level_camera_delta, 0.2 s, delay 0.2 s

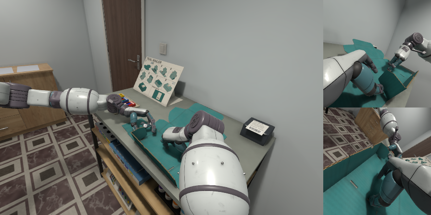R 82 488 489, 14 97 21, -76 -3 65, 45, tips 22 12 153, 21 101 154, 8 54 93. L -50 475 601, 39 56 -73, -92 26 -29, 28, tips 21 -24 154, 22 -91 155, 8 -54 93. Base. Camera 509, 3 48 88, 100 -5 0

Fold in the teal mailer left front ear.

R504512497497500499485t503501501i503492500m500500500 L522500449500503500496t500497499i500500500m500500500 B500500500
